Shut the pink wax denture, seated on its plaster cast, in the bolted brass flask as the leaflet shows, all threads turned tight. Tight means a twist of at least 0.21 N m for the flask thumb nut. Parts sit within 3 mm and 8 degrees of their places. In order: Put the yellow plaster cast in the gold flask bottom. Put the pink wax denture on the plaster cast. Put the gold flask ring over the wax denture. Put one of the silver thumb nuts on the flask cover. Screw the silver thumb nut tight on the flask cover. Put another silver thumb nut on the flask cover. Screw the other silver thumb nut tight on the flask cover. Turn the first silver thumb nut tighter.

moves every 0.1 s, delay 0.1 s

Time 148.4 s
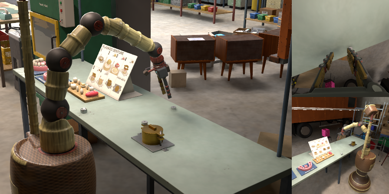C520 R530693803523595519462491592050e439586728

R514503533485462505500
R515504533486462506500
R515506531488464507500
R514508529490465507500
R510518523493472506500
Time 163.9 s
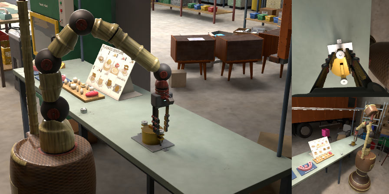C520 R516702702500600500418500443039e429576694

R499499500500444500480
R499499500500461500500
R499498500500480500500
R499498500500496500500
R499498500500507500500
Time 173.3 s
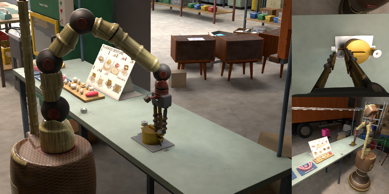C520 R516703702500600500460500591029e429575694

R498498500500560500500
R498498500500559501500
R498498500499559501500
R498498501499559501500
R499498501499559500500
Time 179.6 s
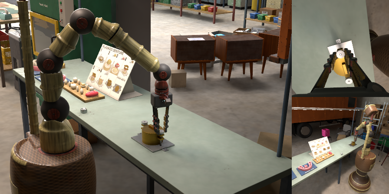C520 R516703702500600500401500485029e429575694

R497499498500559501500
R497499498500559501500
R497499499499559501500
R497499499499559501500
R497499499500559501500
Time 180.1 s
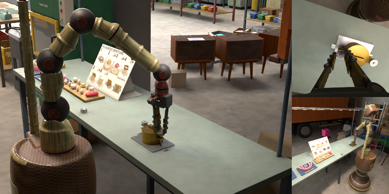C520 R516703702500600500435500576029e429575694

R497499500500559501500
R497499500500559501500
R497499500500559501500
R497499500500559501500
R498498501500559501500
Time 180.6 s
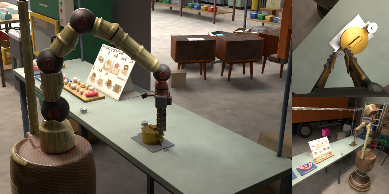C520 R516703702500600501529499596029e429575694

R498499501499559501500
R498499501499559500500
R499499501499559500500
R499499501500559500500
R499499501500559500500
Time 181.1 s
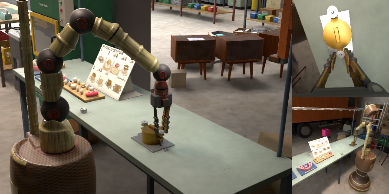C520 R516703702500600500597500526029e430575694

R499499500500558500500
R500499500500558500500
R500499500500558500500
R500499500500559500500
R500498500500556500510
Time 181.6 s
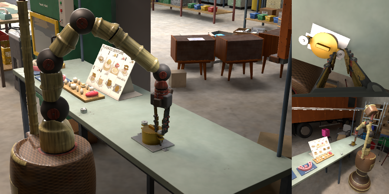C520 R515703702500600500573500432029e430575694

R500498499500539500500
R500498499500520500500
R500498499500507500500
hold
hold
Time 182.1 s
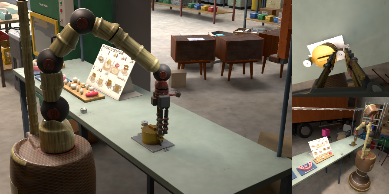C520 R516703702500600500534500406037e430575694

hold
hold
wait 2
R499499500500477500500
R499499500500455500500e501504501
R498499500500442500500
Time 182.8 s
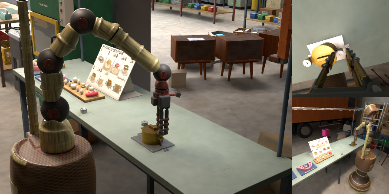C520 R516703702500600500551500414039e430575694

R498498500501442500500
R499497500501441500500
R499498500500441500500
R499499500500441500500
R498499500501441500500
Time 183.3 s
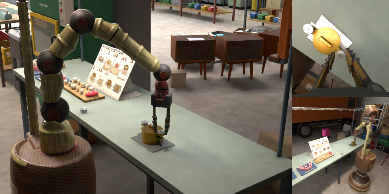C520 R516703702500600500600500498039e429576694

R498499500501441500500
R498499499500441500500
R499498499500442500500
R499498499501442500500
R499498500501441500500
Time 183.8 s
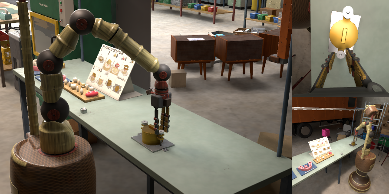C520 R515703702500600500555500583039e429576694

R499499499500441500500
R499499499500441499500
R499499499501441500500
R499498500501441500500
R500498500500442500500
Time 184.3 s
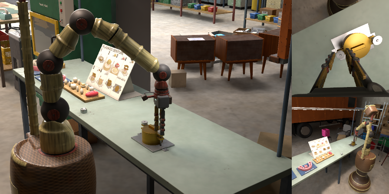C520 R515703702500600501458499591039e429576694

R500498500500442499500
R499499499500441500500
R499499499500441500500
R499499500500444500480
R499498500501461500500
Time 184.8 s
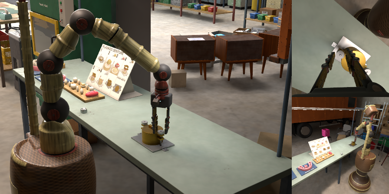C520 R515703701500600500402500522039e430576694

R499498500501480500500
R499498500500496500500
R499499500500507500500
R499499500500526500500
R498499499500543500500
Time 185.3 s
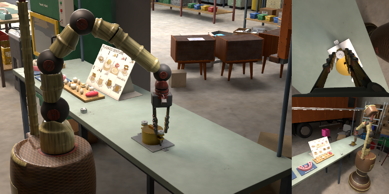C520 R516703702500600500401500489031e430576694

R497499499499553500500
R498499500499555500500
R498499500499556500500
R498499500500556500500
R498499500500555500500
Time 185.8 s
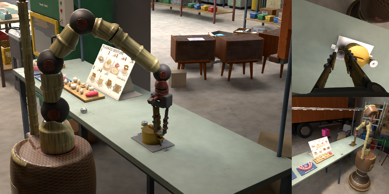C520 R516703702500600500426500567029e429576694

R498499500500555500500
R498499500500555500500
R498499500500555500500
R499499500499555500500
R499499500499556500500
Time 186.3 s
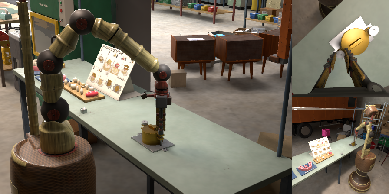C520 R515703702500600501521499598029e429576694

R499499500499556500500
R499499500500555500500
R499499500500555500500
R499499500500556500500
R500499499499556500500
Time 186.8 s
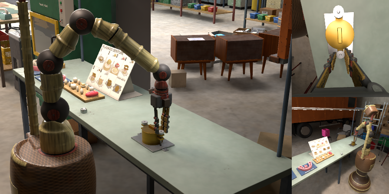C520 R515703702500600501592500539029e429576694

R499499498499552501500
R499499498500535500500
R499499498500517500500
R498499498
hold
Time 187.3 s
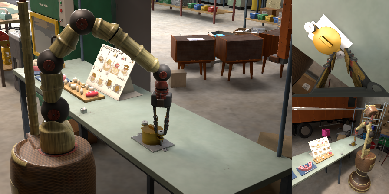C520 R516703702500600501598500482030e429576694

hold
R498499499499520500500
R499499499499536500500
R499499499500531500500
R500499500500514500500
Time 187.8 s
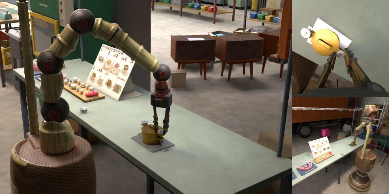C520 R515703702500600500591500459029e429576694

hold
hold
R499499499500520500500
R499499499500536500500
R499499499500531500500
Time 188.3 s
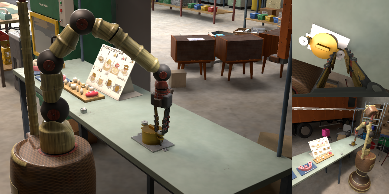C520 R516703702500600501577500436029e430576694

hold
hold
hold
R498499499500502501510
R498498499
hold
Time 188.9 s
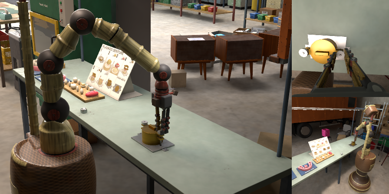C520 R516703702500600501564500423029e430576694

hold
hold
hold
hold
hold
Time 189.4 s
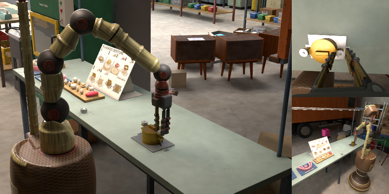C520 R516703702499600501563501422039e430576694

hold
R499489499
R498479500500498499500
R497475503500486499500
R494480507500471500500
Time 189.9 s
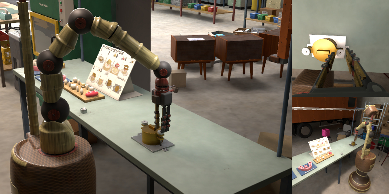C520 R515697702500600501568500426039e426574693

R493488510500458500500
R493495511500450500500
R491498511500447500500
R491499511500446500500
R491498511500446500500
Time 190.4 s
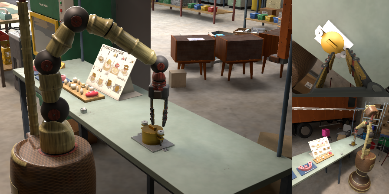C520 R512694708500600500600500500039e422573695

R491499511500446501500
R491499511501447501500
R491499512501447501503
R492498511501447500500
R491498511500446500500
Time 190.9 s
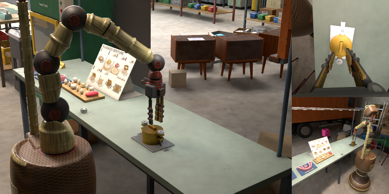C520 R508695713500600500567500574039e421572696

R491499511500446500500
R491499511501446500500
R492499511501446500500
R492498511501446500500
R492498511500447500500
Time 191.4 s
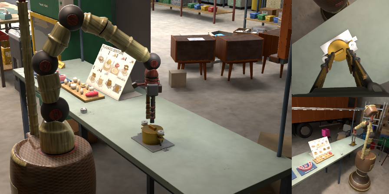C520 R504695719500600500480500598042e418572696

R492498511500447500500
R491499511500446501500
R491499511500446501500
R492499511501446500500
R492498510501446500500
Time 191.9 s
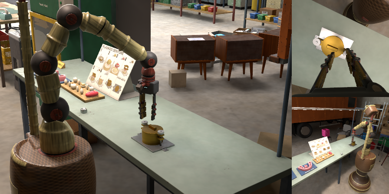C520 R500695725500600500406500534042e415571697

R492498510501446500500
R492500510500449500500
R493508508500460500500
R495516505500474501497
R497520501501487501500
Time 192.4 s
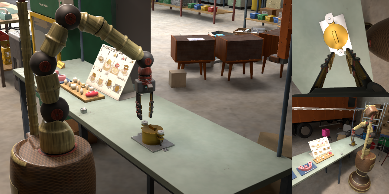C520 R496698730500600499408500460042e415572699

R500518499
R499510498
R499503499
hold
hold
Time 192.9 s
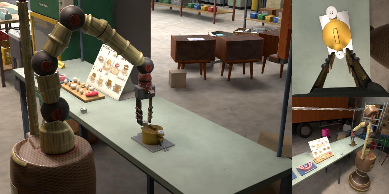C520 R496703730500600500410500457039e418573700

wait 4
R500498498
hold
hold
hold
R499498499500500500480
hold
hold
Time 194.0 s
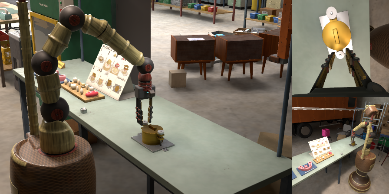C520 R497703730500600500410500457039e418573699

hold
hold
R499499499
hold
hold
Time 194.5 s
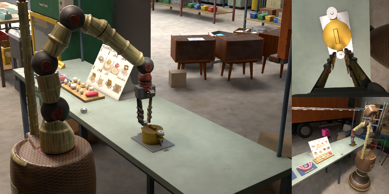C520 R497703730500600500410500457029e418573699

R499499499500504500500
R498499499500522500500
R498499499499541500500
R498499499499553500500
R498499499500556500500
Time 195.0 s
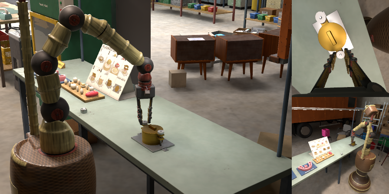C520 R497703730500600500400500501029e418573700

R498499499500557500500
R499499499500557500500
R499499499500557500500
R499499499500557500500
R499499499500557500500
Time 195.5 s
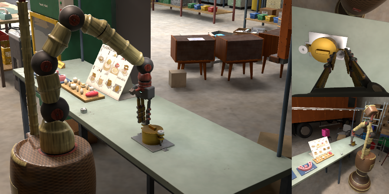C520 R496703730500600500445500583029e418573699

R499499500499557500500
R499499500499557499500
R500499500500556499500
R500499499500556499500
R501499499500557500500
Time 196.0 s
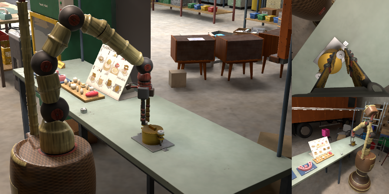C520 R496703730500600500537500593029e418573700

R501499499500557500500
R501499498500557499500
R501499498499557499500
R501499497499555499500
R500499498500537500500
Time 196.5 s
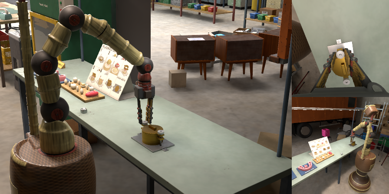C520 R496703730500600500597500524030e418573700

R500499500500516500500
R500499499500504500500
hold
hold
R500499499500520500500
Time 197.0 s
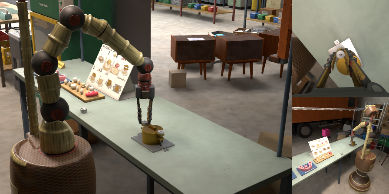C520 R496703730500600500599500510029e418573700

R500499499500536499500
R500499498500531499500
hold
R499499497500504500500
hold
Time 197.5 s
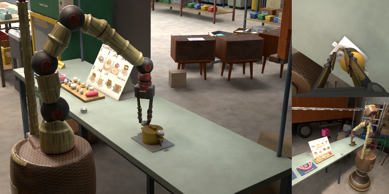C520 R497703731500600500597500477029e418573700

hold
R499499497499521500500
R500499497499538500500
R500499498500533500500
hold
hold
